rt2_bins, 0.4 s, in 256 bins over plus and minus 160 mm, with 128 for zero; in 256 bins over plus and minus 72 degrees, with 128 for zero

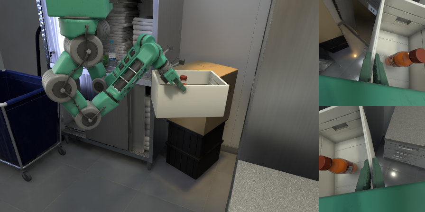R 427 -121 333, 69 0 -73, -1 -100 0, 8. L 427 120 334, 69 0 -72, -1 -100 0, 8. Base. Camera 146 -1120 729, 14 89 -43, 99 -14 4

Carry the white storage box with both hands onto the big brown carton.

0 128 128 128 128 128 128 254 128 128 128 128 128 128 254 176 128 143
